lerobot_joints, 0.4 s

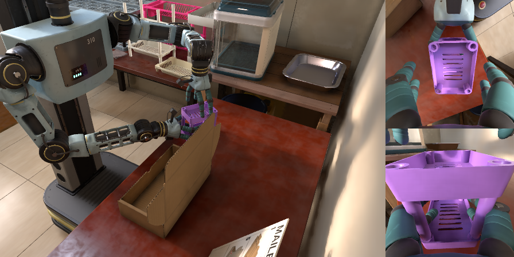R joints 9 -1 -52 86 16 -14 79, 441 208 659, 56 80 -20, 82 -57 0, 50, tips 19 -34 131, 19 32 131, -19 41 132, -19 -30 130. L joints 66 54 -63 111 79 -99 18, 451 216 762, 3 -3 -100, -82 57 -4, 112, tips 18 66 131, 19 -66 131, -19 -66 131, -19 66 131. Torso joints 502. Base. Camera 868 -600 1352, -38 70 -61, 87 49 2
{"right_j1.pos": 8.6, "right_j2.pos": -1.1, "right_j3.pos": -52.5, "right_j4.pos": 85.7, "right_j5.pos": 16.4, "right_j6.pos": -13.7, "right_j7.pos": 79.3, "right_grip.pos": 45, "right_thumb_x.pos": 18.5, "right_thumb_y.pos": -34.4, "right_thumb_z.pos": 131.5, "right_index_x.pos": 18.6, "right_index_y.pos": 32.2, "right_index_z.pos": 130.7, "right_middle_x.pos": -18.6, "right_middle_y.pos": 40.9, "right_middle_z.pos": 131.7, "right_ring_x.pos": -18.6, "right_ring_y.pos": -30.0, "right_ring_z.pos": 129.6, "left_j1.pos": 66.0, "left_j2.pos": 54.1, "left_j3.pos": -63.3, "left_j4.pos": 111.2, "left_j5.pos": 79.0, "left_j6.pos": -98.8, "left_j7.pos": 17.6, "left_grip.pos": 100, "left_thumb_x.pos": 18.2, "left_thumb_y.pos": 65.6, "left_thumb_z.pos": 130.7, "left_index_x.pos": 18.6, "left_index_y.pos": -66.2, "left_index_z.pos": 130.8, "left_middle_x.pos": -18.6, "left_middle_y.pos": -65.9, "left_middle_z.pos": 131.1, "left_ring_x.pos": -18.6, "left_ring_y.pos": 66.2, "left_ring_z.pos": 130.9, "t1.pos": 501.8, "forward.pos": 0.0, "left.pos": 0.0, "turn_left.pos": 0.0}

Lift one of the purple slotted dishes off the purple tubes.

{"right_j1.pos": 8.8, "right_j2.pos": -1.4, "right_j3.pos": -52.0, "right_j4.pos": 88.1, "right_j5.pos": 16.1, "right_j6.pos": -19.0, "right_j7.pos": 79.5, "right_grip.pos": 51, "right_thumb_x.pos": 18.5, "right_thumb_y.pos": -38.0, "right_thumb_z.pos": 131.6, "right_index_x.pos": 18.6, "right_index_y.pos": 36.4, "right_index_z.pos": 130.8, "right_middle_x.pos": -18.6, "right_middle_y.pos": 45.3, "right_middle_z.pos": 131.7, "right_ring_x.pos": -18.6, "right_ring_y.pos": -33.8, "right_ring_z.pos": 130.1, "left_j1.pos": 65.9, "left_j2.pos": 53.9, "left_j3.pos": -63.7, "left_j4.pos": 110.3, "left_j5.pos": 78.9, "left_j6.pos": -99.5, "left_j7.pos": 18.3, "left_grip.pos": 90, "left_thumb_x.pos": 18.2, "left_thumb_y.pos": 58.2, "left_thumb_z.pos": 131.4, "left_index_x.pos": 18.6, "left_index_y.pos": -58.2, "left_index_z.pos": 131.5, "left_middle_x.pos": -18.6, "left_middle_y.pos": -59.8, "left_middle_z.pos": 131.8, "left_ring_x.pos": -18.6, "left_ring_y.pos": 58.2, "left_ring_z.pos": 131.6, "t1.pos": 501.3, "forward.pos": -0.1, "left.pos": 0.0, "turn_left.pos": 0.0}
